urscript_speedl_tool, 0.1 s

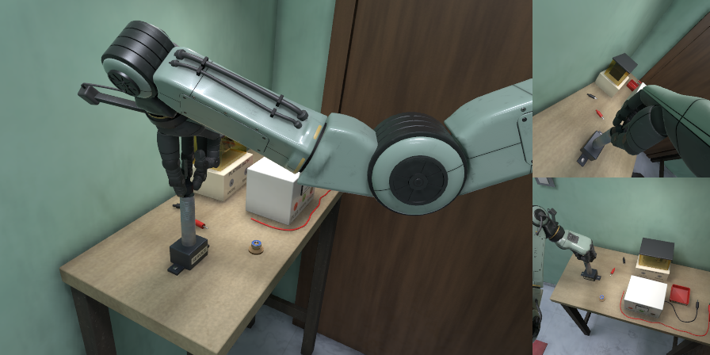R -124 311 576, 0 100 0, 32 0 95, 12, tips 20 40 149, 31 71 151, 8 71 150, -13 49 77. Camera 484, 3 45 89, 100 -6 0

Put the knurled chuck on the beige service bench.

speedl(in_tool([0.001, 0.001, -0.003, 0.00, -0.01, -1.27]), a=5)
rq_move(255)
set_thumb([0.000, 0.000, 0.000])
set_index([0.000, 0.000, 0.000])
set_middle([0.000, 0.000, 0.000])
set_ring([0.000, 0.001, -0.021])
